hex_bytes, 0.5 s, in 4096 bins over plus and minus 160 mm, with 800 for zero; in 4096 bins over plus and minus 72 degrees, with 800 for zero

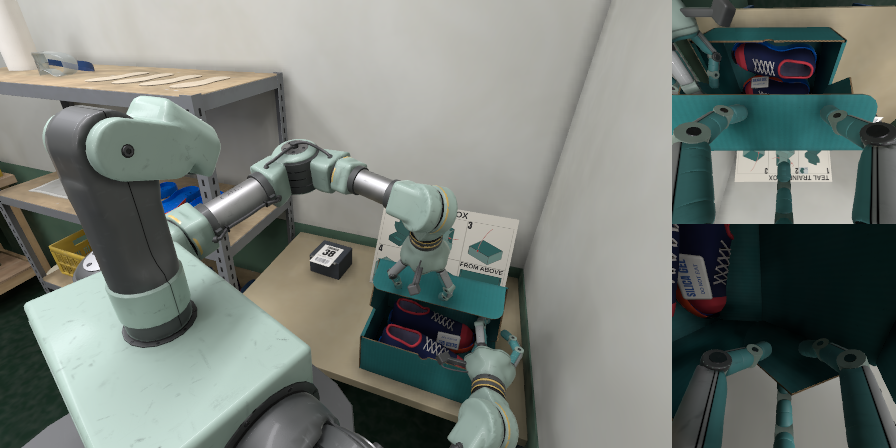R 344 612 559, 39 6 92, 45 -88 -13, 38, tips 0 -25 146, 24 14 147, -24 14 146. L 187 493 604, 15 92 36, -98 20 -9, 92, tips 0 54 147, 47 -27 147, -46 -27 147. Base. Camera 800, 0 51 86, 100 1 0

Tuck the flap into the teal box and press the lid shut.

84486D523800800800BF48007F18018008008008008008007FF80381A7FE8037FA59E800800800800800800800800800800800800
